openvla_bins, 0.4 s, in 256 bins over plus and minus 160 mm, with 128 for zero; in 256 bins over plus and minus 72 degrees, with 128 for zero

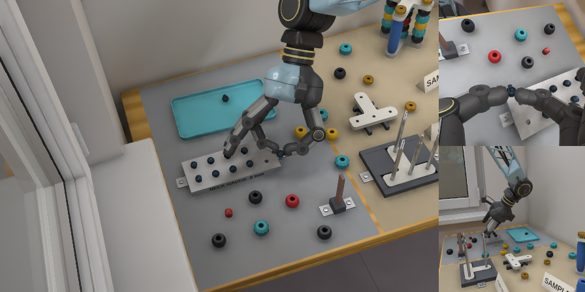R 119 12 1090, -15 96 24, -99 -16 -1, 7, tips 0 -17 158, 30 100 174, 0 14 160, -30 100 174. Base. Camera 1715, -8 -62 -78

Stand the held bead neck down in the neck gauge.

171 142 81 85 112 102 0 128 128 128 128 126 129 128 128 128 128 126 129 128 128 128
